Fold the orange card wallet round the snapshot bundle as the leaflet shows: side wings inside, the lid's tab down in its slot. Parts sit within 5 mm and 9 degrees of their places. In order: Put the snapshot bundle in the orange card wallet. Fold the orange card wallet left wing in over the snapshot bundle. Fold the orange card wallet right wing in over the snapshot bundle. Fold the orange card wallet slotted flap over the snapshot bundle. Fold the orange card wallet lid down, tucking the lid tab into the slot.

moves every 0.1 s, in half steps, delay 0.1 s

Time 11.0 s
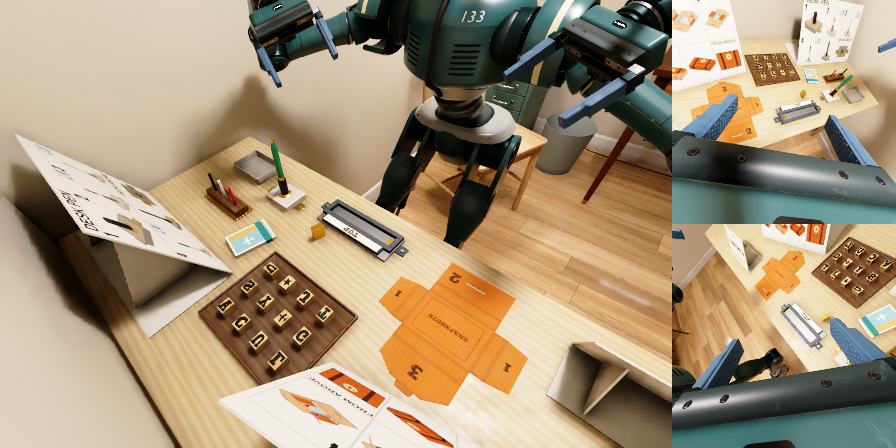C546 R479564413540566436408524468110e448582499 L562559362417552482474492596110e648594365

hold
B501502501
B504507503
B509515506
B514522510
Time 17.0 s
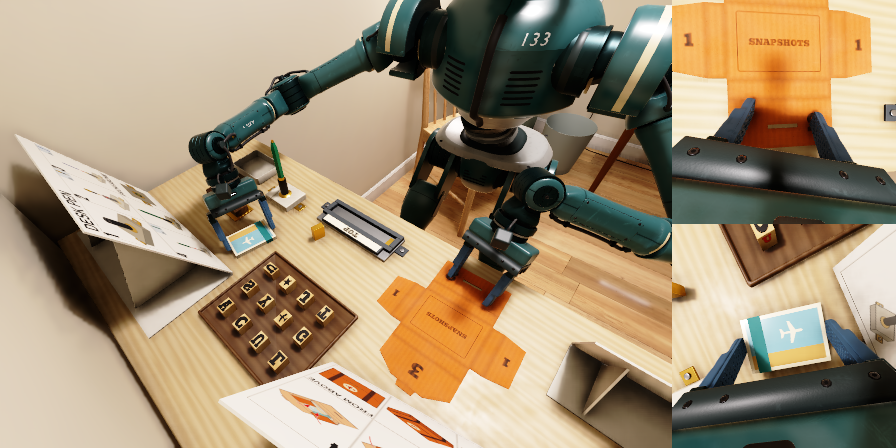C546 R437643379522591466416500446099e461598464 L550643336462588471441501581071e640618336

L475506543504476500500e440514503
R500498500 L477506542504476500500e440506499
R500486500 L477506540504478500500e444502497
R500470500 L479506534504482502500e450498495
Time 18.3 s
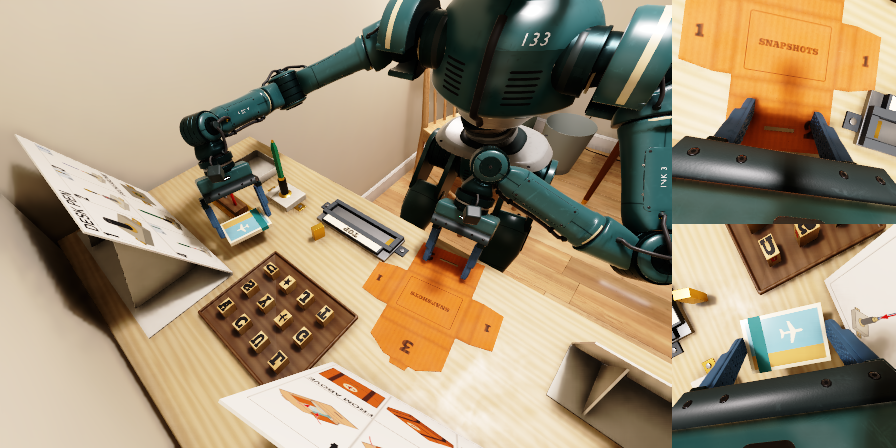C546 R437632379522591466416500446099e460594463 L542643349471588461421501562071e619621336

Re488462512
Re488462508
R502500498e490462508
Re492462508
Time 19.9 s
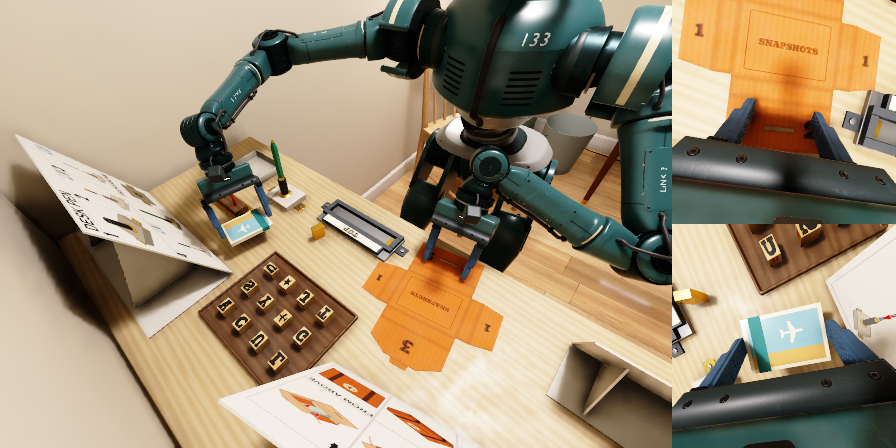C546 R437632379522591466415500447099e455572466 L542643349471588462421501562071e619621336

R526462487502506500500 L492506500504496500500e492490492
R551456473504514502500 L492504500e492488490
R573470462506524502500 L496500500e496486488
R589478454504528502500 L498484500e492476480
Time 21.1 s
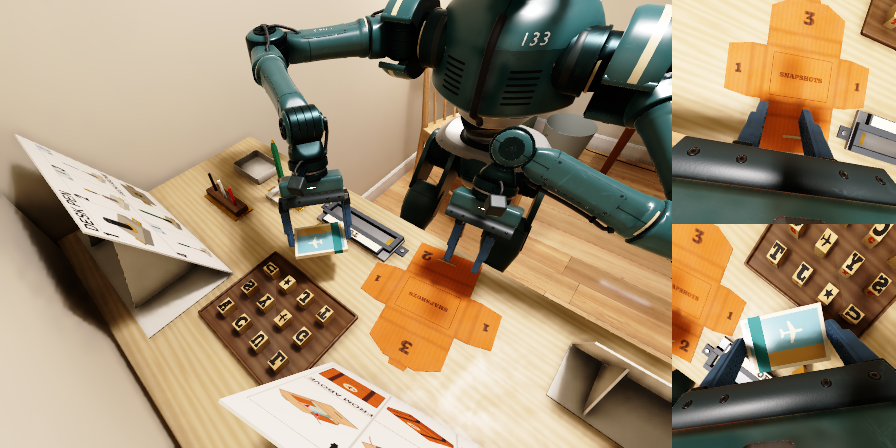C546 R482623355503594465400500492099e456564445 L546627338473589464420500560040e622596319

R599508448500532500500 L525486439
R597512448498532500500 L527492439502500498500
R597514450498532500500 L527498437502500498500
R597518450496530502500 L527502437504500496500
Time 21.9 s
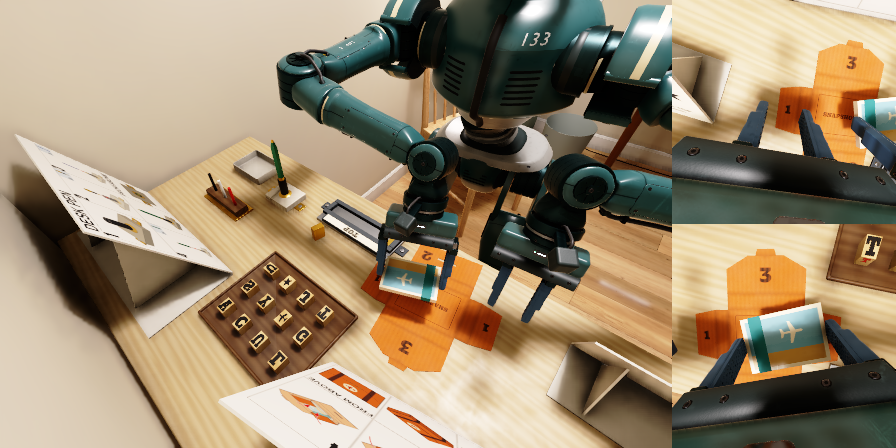C546 R523630334486593466407499536099e478567406 L557625313476592468419500559040e643586319

R528544485494528502500 L515508466502500498500
R510530494496518502500 L508504482
hold
L500500500
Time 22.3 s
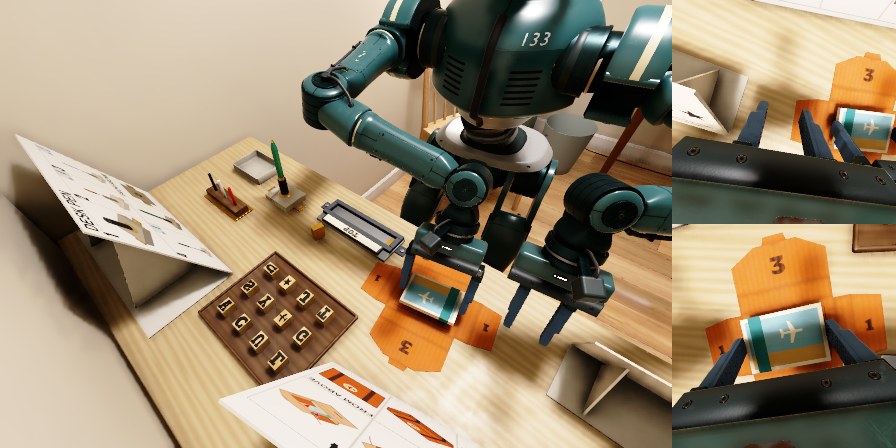C546 R530638330478591466415500553099e487573399 L560626306478593470419500559040e646585320

hold
hold
hold
R496512504500502500500
R492524508
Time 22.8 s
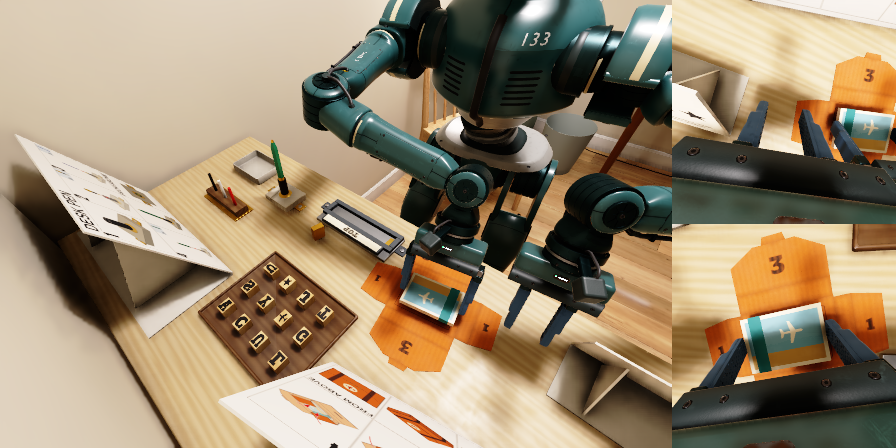C546 R530638330478591465415500553099e487573399 L560626306478593469419500559040e647585320

R494526508500502500500
R498516504500502500511e500500500
R502508500500500500500
hold
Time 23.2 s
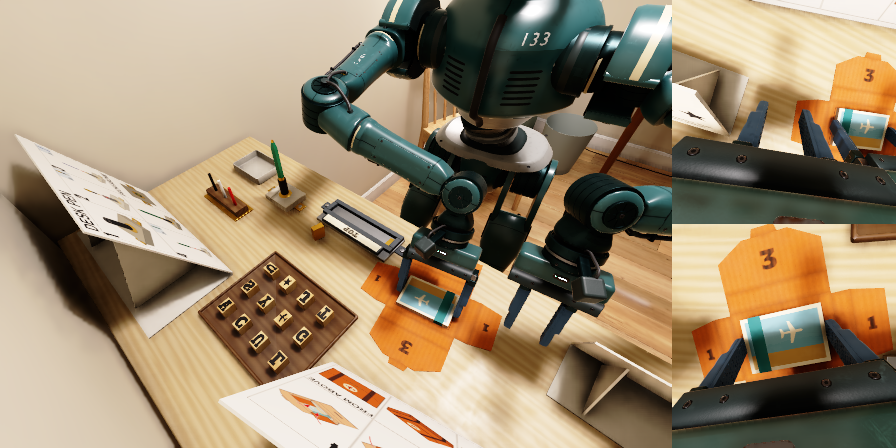C546 R529642331478591466416500554099e487574399 L560626306478593469419500559040e646585320

hold
hold
hold
R500484500 L498504502502500494460
R498468502 L498508504506500488500
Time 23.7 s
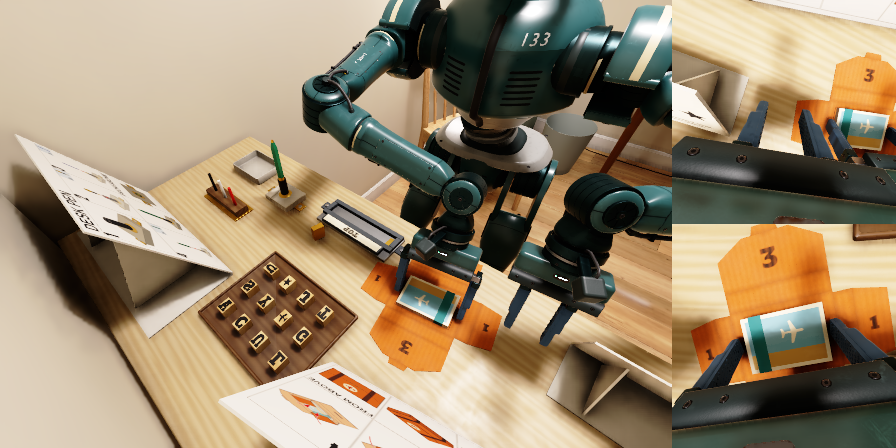C546 R529643331478591466416500554110e487574399 L560626306478593469419500559040e646585320

R488460508506500498500 L496512506506500486500
R476466515514500498460 L496516506506498486500
R464474521518500498460 L498518506506498486500
R457484525520498498460 L498518506506500486500
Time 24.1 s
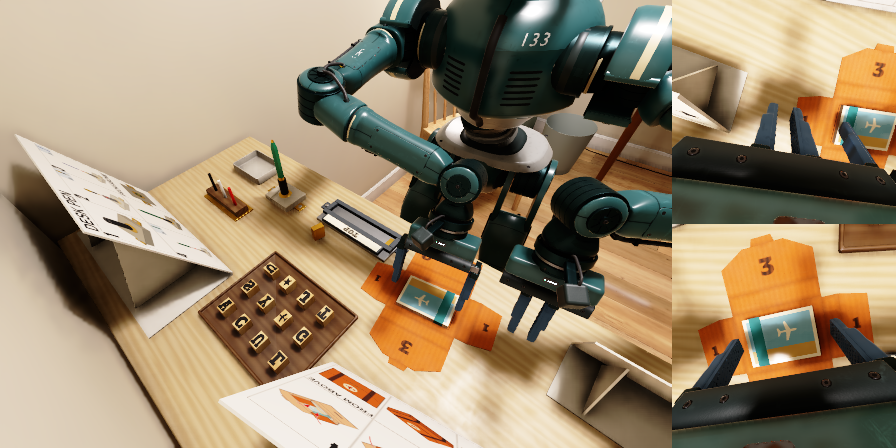C546 R527636333479593470416498554110e485570400 L560628307486595473419505559013e641586318

R455490527518498498500 L496518506506500486500
R453494529518500500500 L498520506506498486500
R453500529518500500500 L498522506506498486500
R453502527518500498460 L500520504506500486500
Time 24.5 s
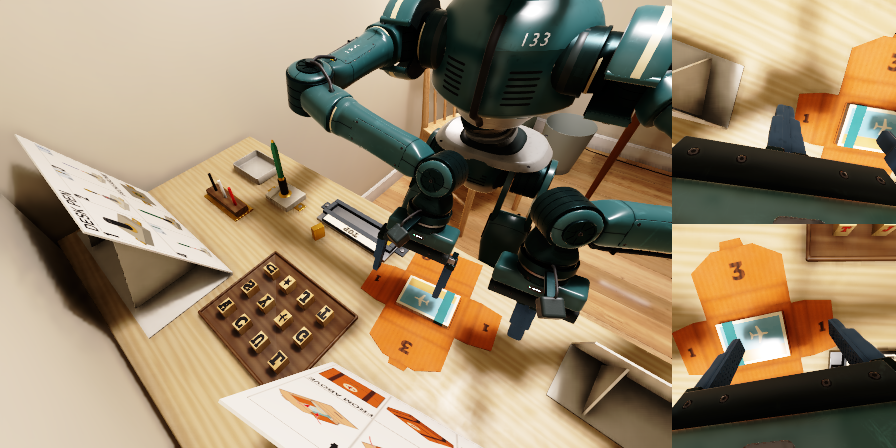C546 R518633338480596482415492553102e480568404 L559632308496598478419510559000e635588318

R453506527518500498460 L500520504506500486500
R453510529518498498460 L500520504506500486500
R455516529520498498460 L502520504504498486500
R455518527520500498460 L502520502504498488500
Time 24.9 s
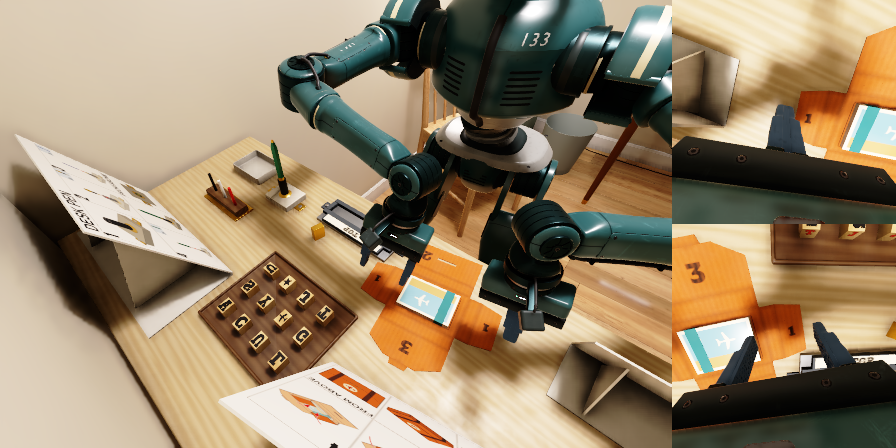C546 R508634344481598494415486551066e476568408 L559637309506598483421515559000e630589317

R463522523518500498460 L502520500506500488500
R470528519518500498460 L504518502506500486500
R480528514518498498461 L502514502506500486500
R490526510516498498500 L502510502506498488500
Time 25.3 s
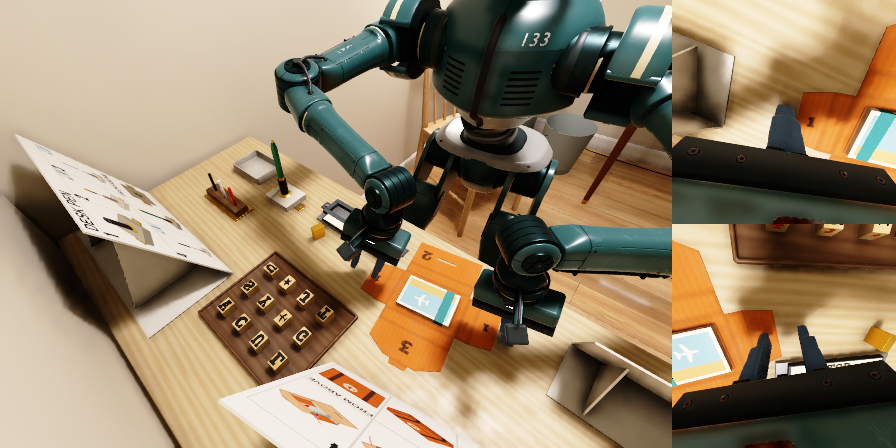C546 R500639349482598508415480548030e475570410 L560641310515598487422520559000e626591317

R498520504510500498500 L502512500504500492500e486492498
R500516502 L502512500e494492498
R500512500 L500512500e500494498
R500510500 L500512502
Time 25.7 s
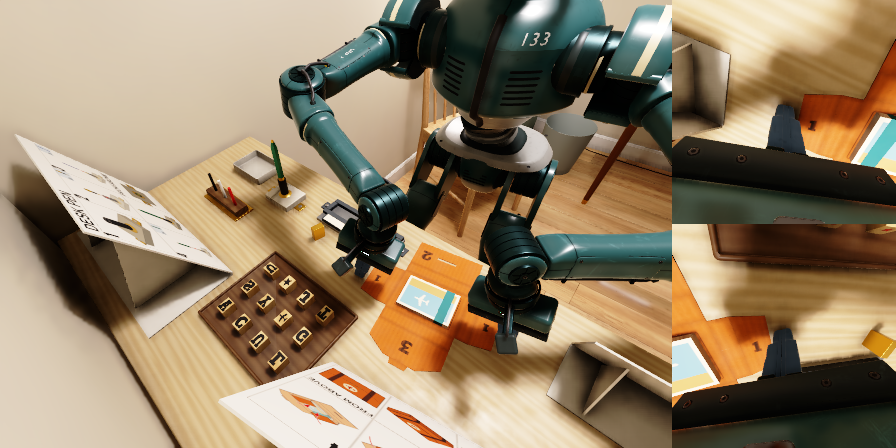C546 R499643351483597515414478546000e476573408 L560643310521597490423523560000e623590317

hold
L500514502
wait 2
R504506496 L496508504
R508504494 L490504508
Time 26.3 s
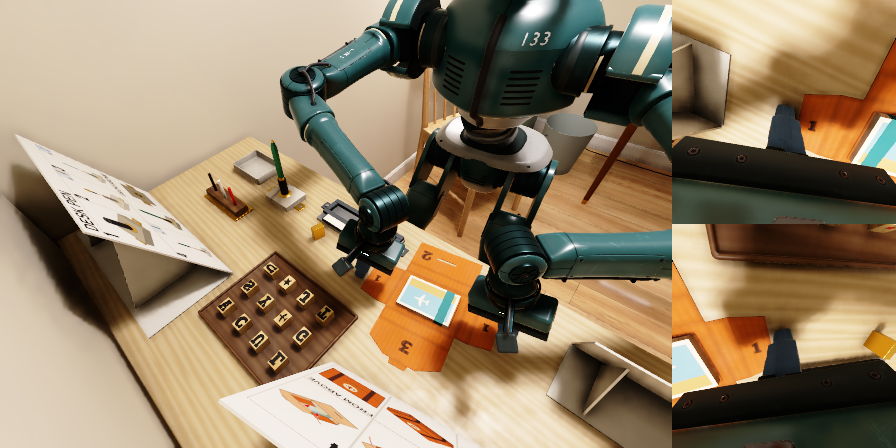C546 R499644351483597515414478546000e476573408 L560643310521597490423523559000e623589317

R510504492 L486502512
R512504492 L488502510
R510502492 L494500506
R508500494496498500500 L498498502498500502500
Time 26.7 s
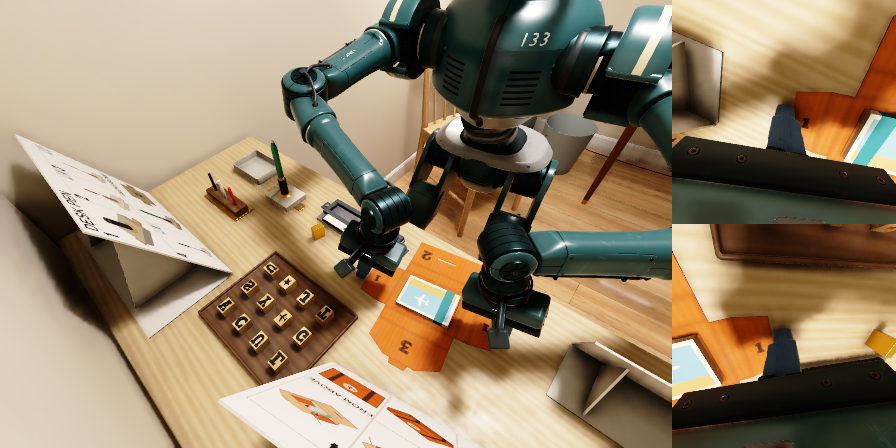C546 R500644350482597516414477546000e477573407 L558643311521597490423523560000e621590317

R506498498486496508500 L498496500488504510500
R504498500476492515500 L498496500476508515500
R504496498470492521500 L498496502470508519500
R502496498470496521500 L498496504470504519500
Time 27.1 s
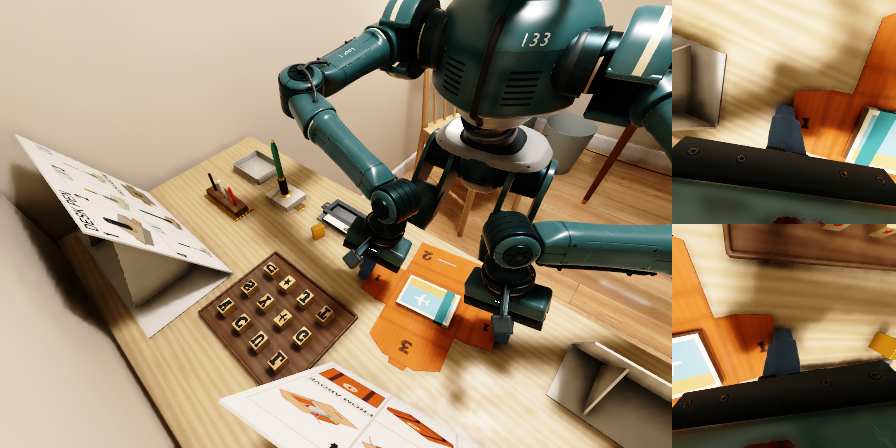C546 R500644350474597504415475546000e476572409 L558642311514596478423525559000e624589317

R504496498474506517500 L498496506474494519500
R506496500476514511500 L498496506480484518500
R506496500474516499500 L496496506491484524500
R504494498470510487500 L496496504501490532500
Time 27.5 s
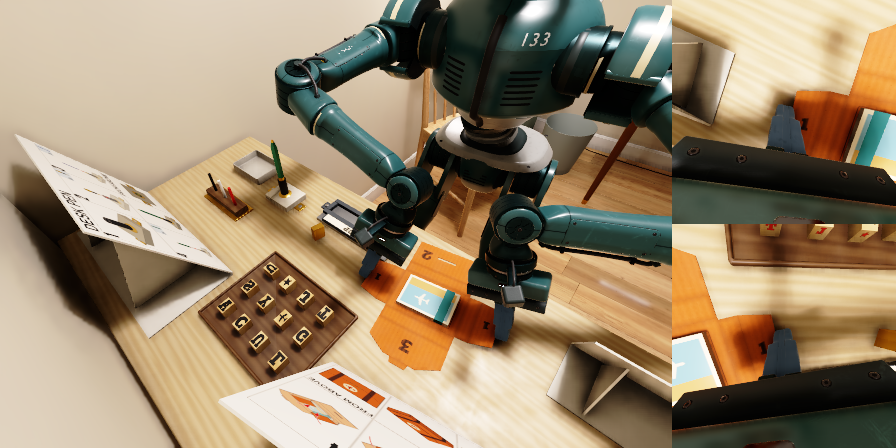C546 R501643350463592488420475555000e474570411 L558641311505592461417525550000e628590317

R506492498470504477500 L496494504509496536500
R508490496471500471500e461504557 L496490506515500536500
R508488494475498471500 L494488508517502534500
R512484492477496471500 L490486508517504532500
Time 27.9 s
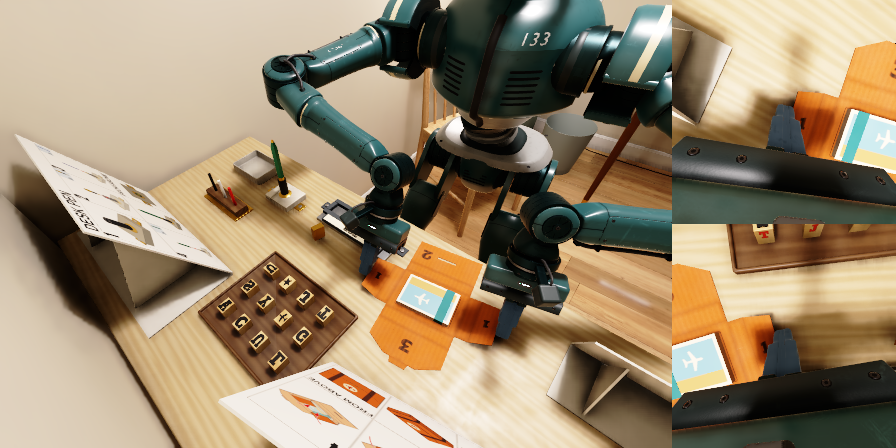C546 R501641350477593471420499560000e467571420 L558640312483593467412501548000e639590319

R516482490479496470500 L486484510519504532500
R520482488479498470500 L482482514519502532500
R522486486479500472500 L480488514519500530500
R522492486481500474500 L480494514517500526500
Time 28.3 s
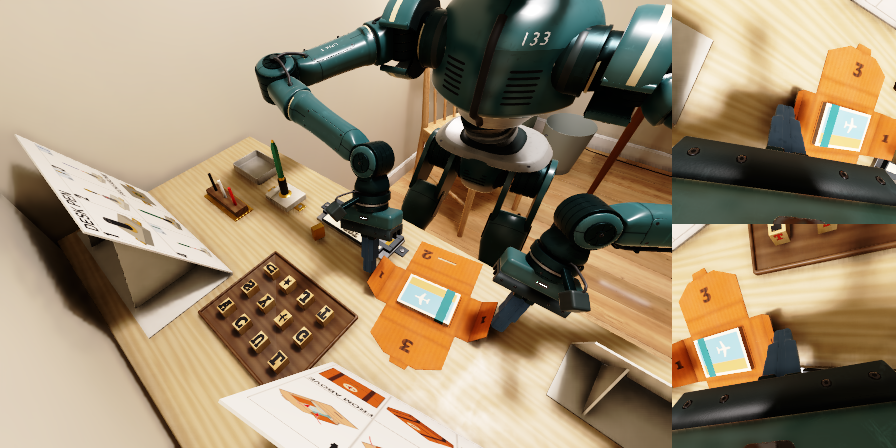C546 R504638348497590456422525557000e462573430 L555636314461590479416475548000e650588322

R518502486484500478500 L482502512514500522500
R516508486486500484500 L482506512510500518500
R510508490492500490500 L488506508506500510500
hold
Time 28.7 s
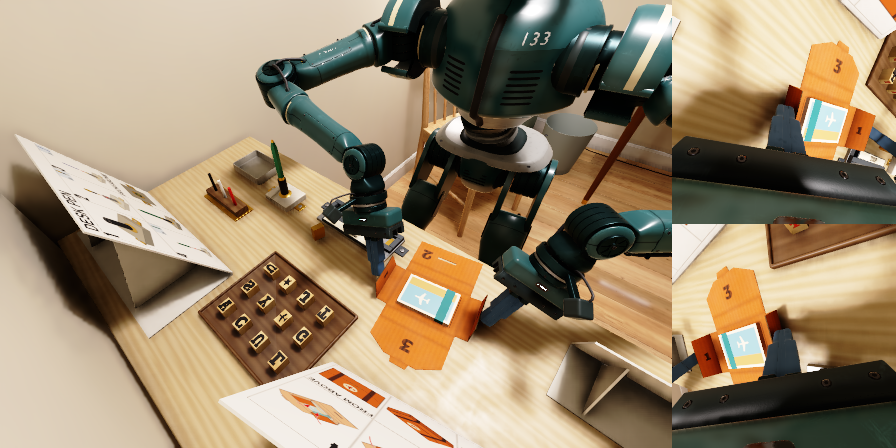C546 R508638345509584447426542553000e460578435 L551637316448584486421459545000e654589324

R500500500 L500502500
hold
hold
hold
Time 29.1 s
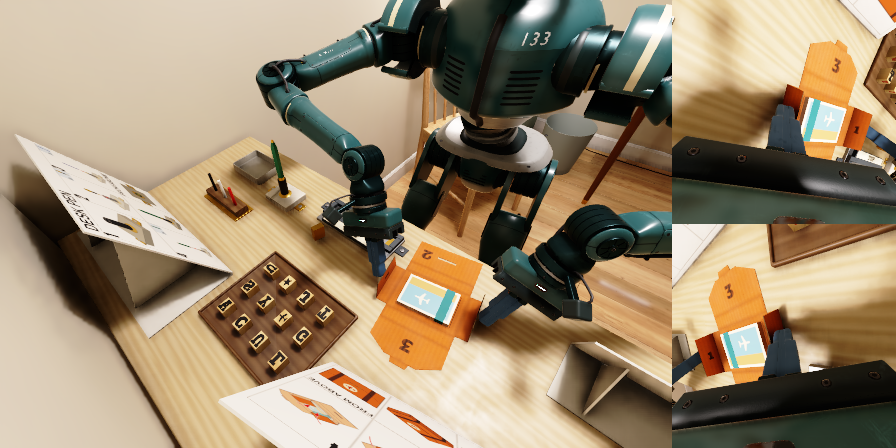C546 R508638345510584447427542553000e460579435 L551637316448584487421458545000e654589324

R504516496 L504516498504502498500
R508530492504498500500e506506484 L506530496506502494500
R506528496514498510500 L506530494500502482500
R498514500522498520500 L506516494491504470500
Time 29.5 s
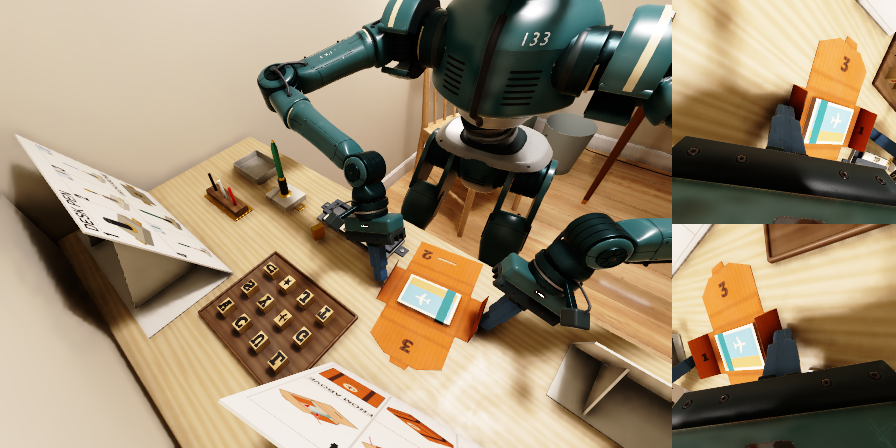C546 R509642344510585449426541554000e461580434 L552641316450586489420459545000e654590324

R496510502525498527500 L504508494487502466500e444500479
R494510502527498529500 L502510496485502464500
R498508500525498531500 L500512496483500462500
R502508498523500531500 L496512498483500464500
